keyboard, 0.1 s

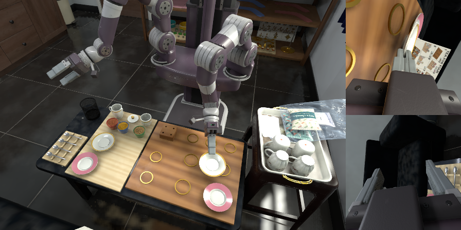R -475 506 687, -80 34 -50, -2 81 58, 85. L 160 754 490, -3 45 -89, -2 -89 -45, 3. Base. Camera 822, -1 73 69, 100 1 0

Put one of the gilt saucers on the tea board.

L> d10 f3 s1 x3
